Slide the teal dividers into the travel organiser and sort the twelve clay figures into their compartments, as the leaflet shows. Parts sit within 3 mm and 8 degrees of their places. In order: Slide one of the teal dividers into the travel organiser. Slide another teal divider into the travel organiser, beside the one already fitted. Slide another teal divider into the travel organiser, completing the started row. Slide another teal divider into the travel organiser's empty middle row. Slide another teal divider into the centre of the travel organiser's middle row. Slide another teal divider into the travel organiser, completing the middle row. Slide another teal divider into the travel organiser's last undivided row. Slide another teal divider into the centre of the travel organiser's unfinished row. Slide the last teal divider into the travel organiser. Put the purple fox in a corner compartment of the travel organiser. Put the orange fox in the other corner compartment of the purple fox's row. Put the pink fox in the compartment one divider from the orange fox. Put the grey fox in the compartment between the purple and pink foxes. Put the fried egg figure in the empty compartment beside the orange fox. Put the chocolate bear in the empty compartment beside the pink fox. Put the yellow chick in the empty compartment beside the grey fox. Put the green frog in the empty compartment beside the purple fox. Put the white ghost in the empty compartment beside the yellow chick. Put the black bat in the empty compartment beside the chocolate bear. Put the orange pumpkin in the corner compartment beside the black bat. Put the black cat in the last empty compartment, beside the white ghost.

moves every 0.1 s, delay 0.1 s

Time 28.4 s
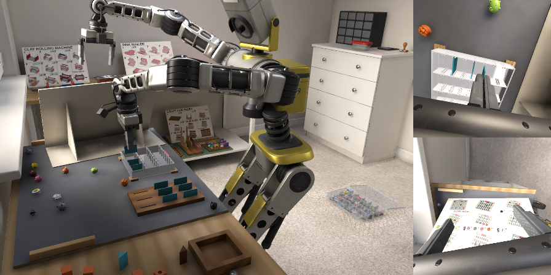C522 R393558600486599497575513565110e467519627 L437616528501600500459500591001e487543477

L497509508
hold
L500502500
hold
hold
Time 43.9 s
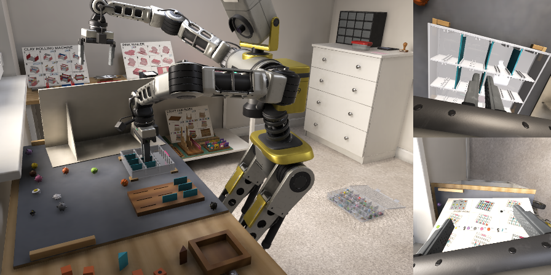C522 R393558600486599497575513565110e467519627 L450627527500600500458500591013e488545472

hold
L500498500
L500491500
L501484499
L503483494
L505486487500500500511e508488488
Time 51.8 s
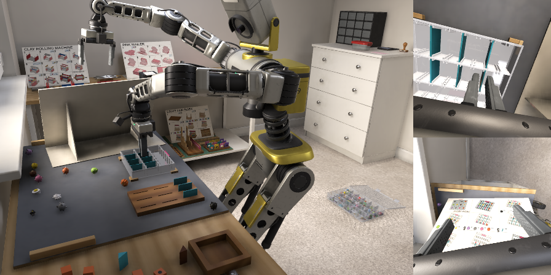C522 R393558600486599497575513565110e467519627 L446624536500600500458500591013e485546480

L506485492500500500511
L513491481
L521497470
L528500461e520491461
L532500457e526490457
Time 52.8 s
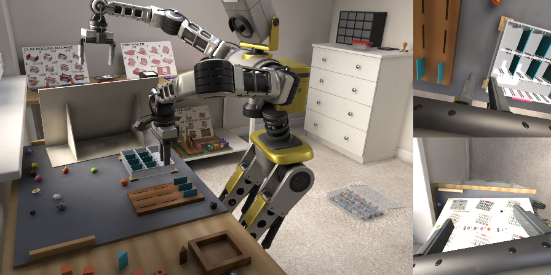C522 R393558600486599497575513565110e467519627 L473619501499600500458499591024e513539443

L524501468
L515503478
L508505489
L503504496
hold
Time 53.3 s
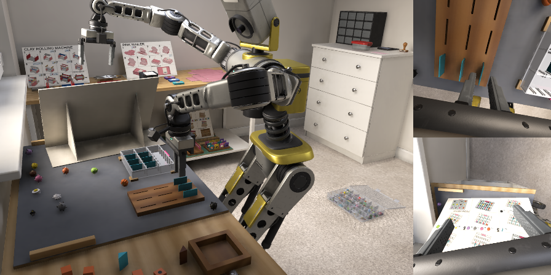C522 R393558600486599497575513565110e467519627 L482621489500600500458499591024e524541435

hold
hold
L499506500500501499500
L499512500500502499500
L500513500
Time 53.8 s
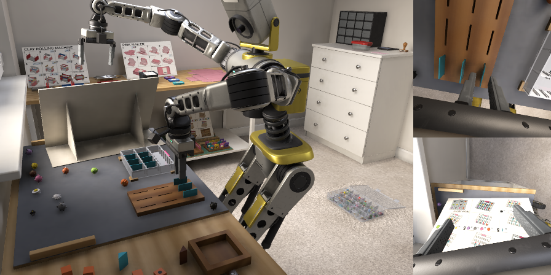C522 R393558600486599497575513565110e467519627 L482623489501600500459500591024e524542436

L500511500
L500506500
L500502500500500500476
hold
hold
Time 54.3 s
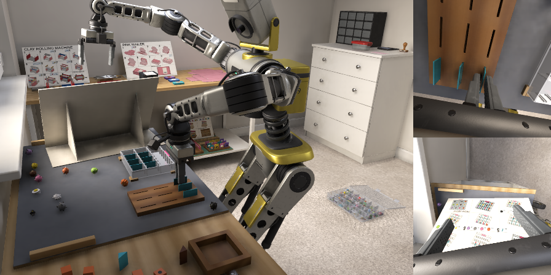C522 R393558600486599497575513565110e467519627 L482626489501600500460500591001e522544436

hold
L500499500
L500493500
L500486500
L500480501
L499477502e504488500
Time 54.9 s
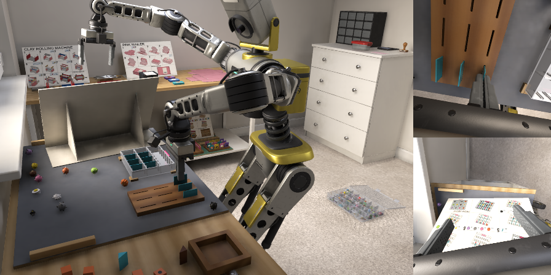C522 R393558600486599497575513565110e467519627 L482622489501600500459500591001e524542435

L495482508e495488505
L491491517e483490512
L485497530
L480499542
L477500548500499500500
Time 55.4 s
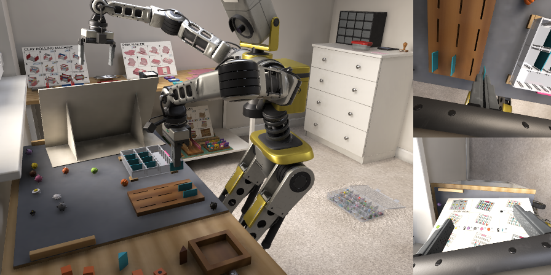C522 R393558600486599497575513565110e467519627 L478616497501600500460500591001e517537441

L476500549
L480501541e470499534
L485502531
L491505518
L496509507
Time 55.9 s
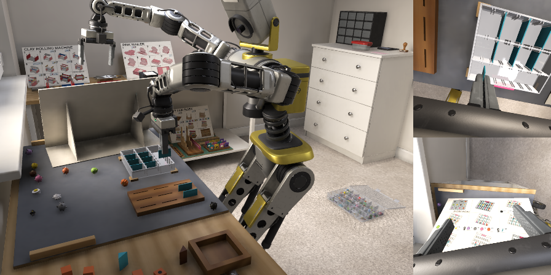C522 R393558600486599497575513565110e467519627 L466616521501600500459501591001e496537461

L499507502
L500502500
hold
hold
hold
L500501499500499500500
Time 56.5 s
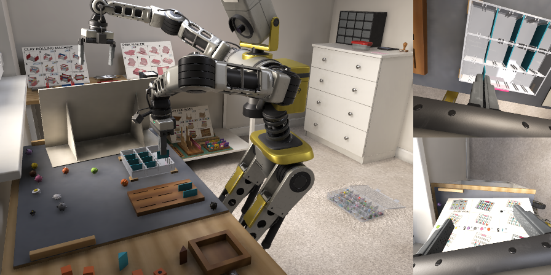C522 R393558600486599497575513565110e467519627 L466619522501600500459500591001e495538461

L500504499
L500506500
L500509501
L500513500
L500514500
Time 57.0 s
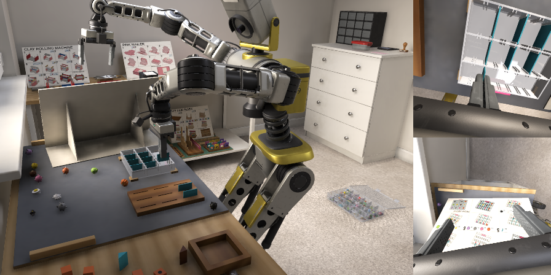C522 R393558600486599497575513565110e467519627 L466622522501600500458500591001e495540461

L500512500
L500509500
L500505500
hold
hold
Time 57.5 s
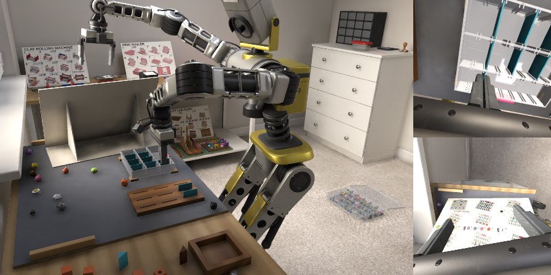C522 R393558600486599497575513565110e467519627 L466627522501600500458500591001e494543462

L500500500500500500512
hold
hold
hold
L500496500
L500489500
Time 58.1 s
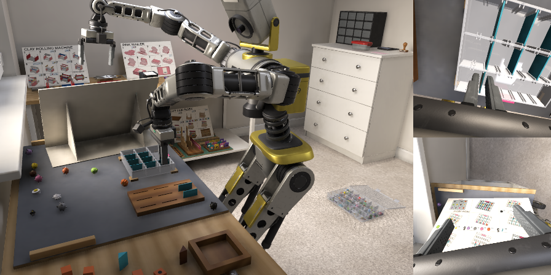C522 R393558600486599497575513565110e467519627 L466627522501600500458500591013e494543462

L501484498
L503484495e507488493
L507488486500500500511e512489486
L513494473e519493477
L518499461
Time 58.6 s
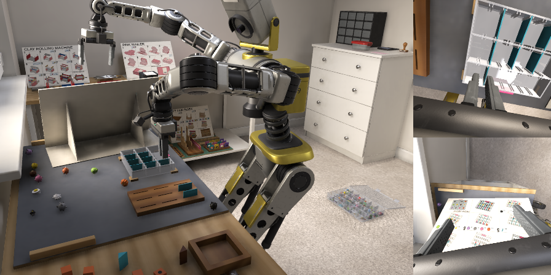C522 R393558600486599497575513565110e467519627 L468619517500600500458500591024e500538455

L522500454500500500500
L524500450
L524500450
L522501453500500500500e548504470
L520501459
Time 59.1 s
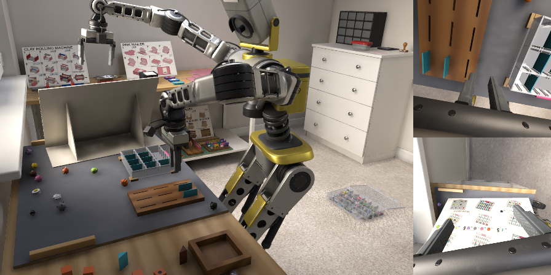C522 R393558600486599497575513565110e467519627 L481619491500600501458499591024e525540435

L515501471
L508504483
L503505492499500500500
hold
hold
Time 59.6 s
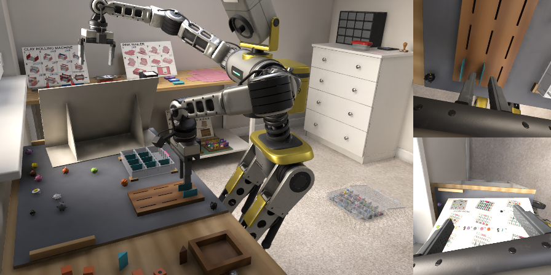C522 R393558600486599497575513565110e467519627 L487621480500600500458499591024e535543431

hold
L499506500500501500500
L499512500500502500500
L499513500e496509500
L500510500e499511499
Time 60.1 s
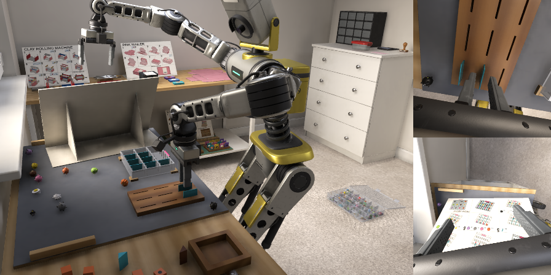C522 R393558600486599497575513565110e467519627 L486625480500600500460500592024e533545431

L500506499e499508500
L500502500500500500476e501505499
Le500503500
hold
hold
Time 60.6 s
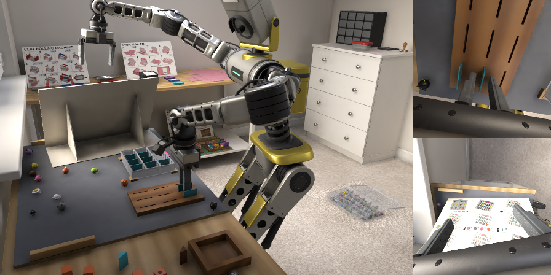C522 R393558600486599497575513565110e467519627 L486626480500600500460500592024e534547431

hold
hold
hold
hold
L500499500
L500492500
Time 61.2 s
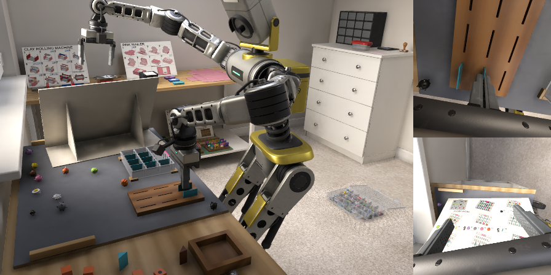C522 R393558600486599497575513565110e467519627 L486626480500600500460500591001e534547431

L500484500
L500479501
L499477503
L494484512
L488493523
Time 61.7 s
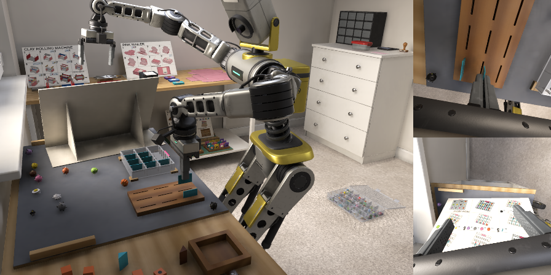C522 R393558600486599497575513565110e467519627 L486617481499600500460500591001e533544431

L481498538
L477499549e446488532
L475500555500499500500
L474500556
L473500556
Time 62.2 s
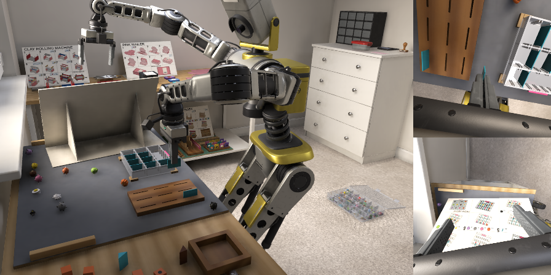C522 R393558600486599497575513565110e467519627 L474616505500600500459500591001e506540448

L474500555
L478501547e470502542
L483502536e479501535
L489505521
L495509509
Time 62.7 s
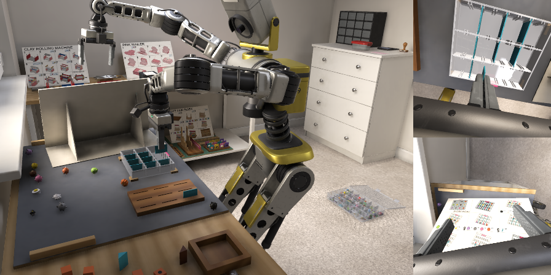C522 R393558600486599497575513565110e467519627 L462616530500600500459500591001e491541468

L498507503
hold
hold
hold
L500501499500499500500
hold
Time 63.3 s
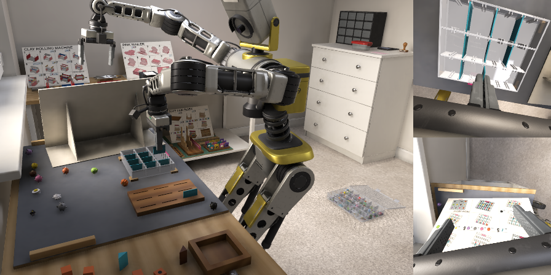C522 R393558600486599497575513565110e467519627 L461619531500600500458500591001e490542469

L500503499500499500500
L500506499
L500510500
L500513500
L500514500
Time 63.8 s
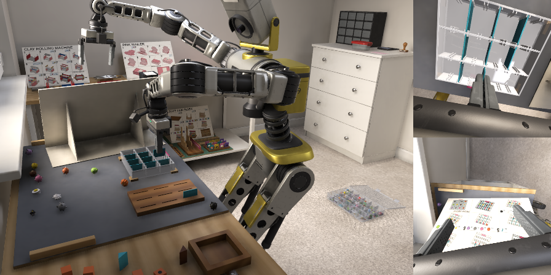C522 R393558600486599497575513565110e467519627 L461622531500600500458500591001e490544469

L500512500
L501508500
L500504500
L500502500
hold
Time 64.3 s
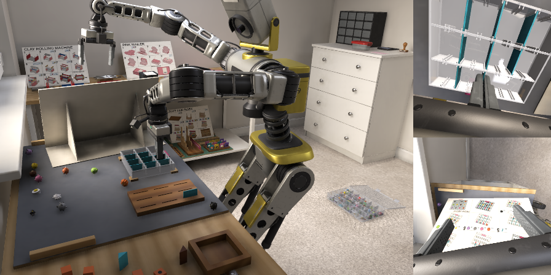C522 R393558600486599497575513565110e467519627 L461627531500600500458500591001e489547470

hold
L500501500500500500512
hold
hold
hold
L500495500
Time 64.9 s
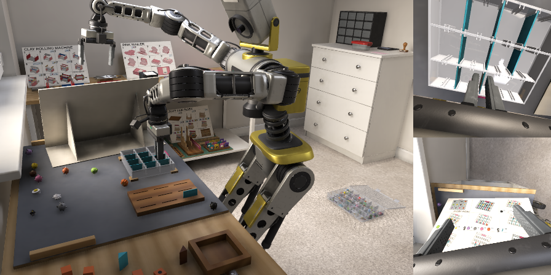C522 R393558600486599497575513565110e467519627 L461627531500600500458500591013e489547470

L500487500
L501483497
L504484492
L509489480500500500511e512489481
L516495466e519491471
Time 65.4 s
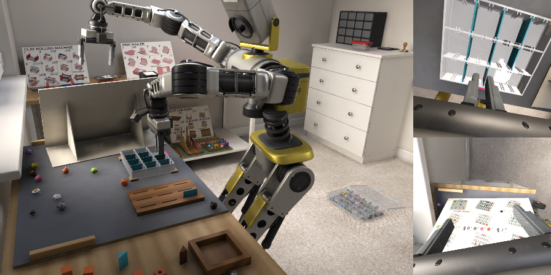C522 R393558600486599497575513565110e467519627 L462620529500600500458500591015e491544467

L522499454e528494461
L524500448
L525500446
L526500445
L526500445
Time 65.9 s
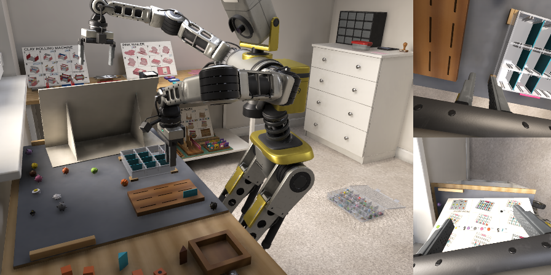C522 R393558600486599497575513565110e467519627 L477619499499600501458499591024e514542441

L526500445e555506469
L524501448e554507476
L522500453
L517502464499501499500
L510505479
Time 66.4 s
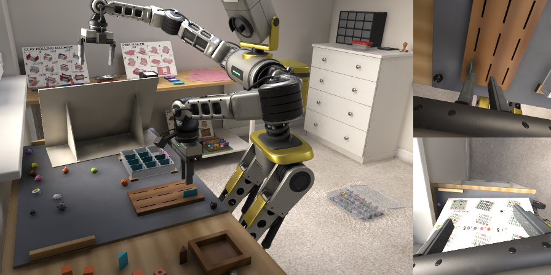C522 R393558600486599497575513565110e467519627 L489619474499600501458499591024e540546429

L504505491
L501502497
hold
hold
L499506500
L498512500500501500500
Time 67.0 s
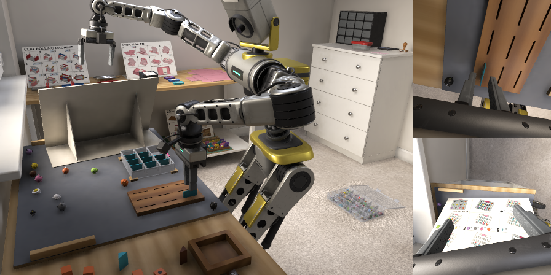C522 R393558600486599497575513565110e467519627 L491621470500600500458500591024e546548428

L499513501
L500511500
L500506500
L500502500500500500476
hold
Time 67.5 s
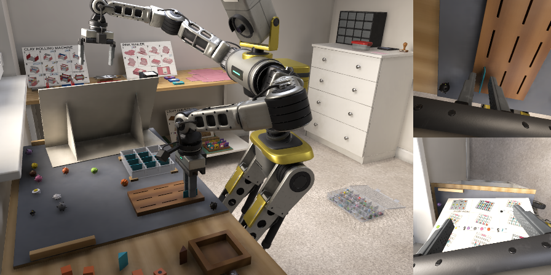C522 R393558600486599497575513565110e467519627 L490626471500600500459500591024e544549428

hold
hold
L500499500
L500492500
L500485500
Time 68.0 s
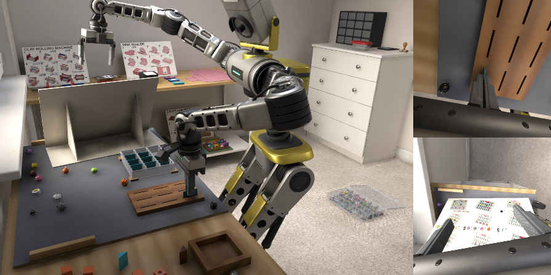C522 R393558600486599497575513565110e467519627 L490626471500600500459500591001e544549428

L500480500
L499477502
L495483510
L491492520e479488505
L485497533e461486512
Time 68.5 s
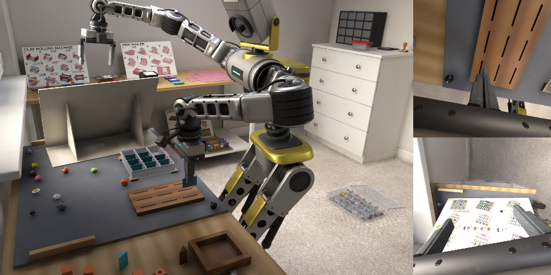C522 R393558600486599497575513565110e467519627 L489616474500600500459500591001e541545429

L479499544e449485519
L476500550
L475500553
L475500554501499501500
L475500554e453495540
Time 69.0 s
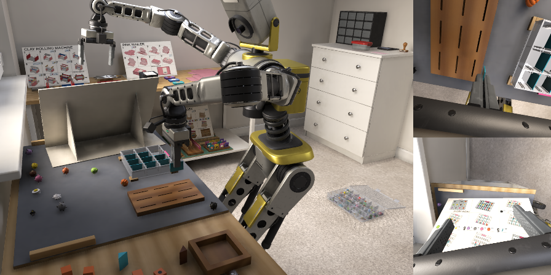C522 R393558600486599497575513565110e467519627 L478616496501600499459501591001e517540440

L475500553e457496544
L475500553e462500546
L475500553
L476500551
L480500543501499500500
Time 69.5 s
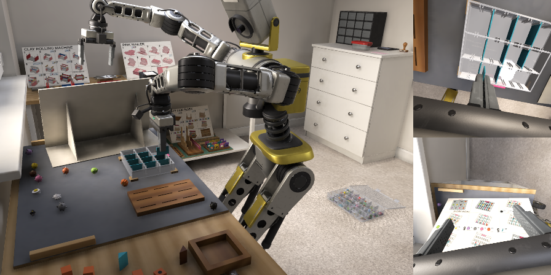C522 R393558600486599497575513565110e467519627 L464616526500600500458500591001e494539464

L485501532
L491506518
L495509508500500501500
L498507502
hold
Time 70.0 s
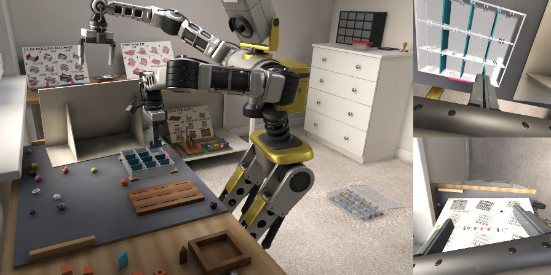C522 R393558600486599497575513565110e467519627 L457618541500600500458500591001e486543479

hold
hold
L500500499500501500500
hold
L500503499
L500506499e500500500
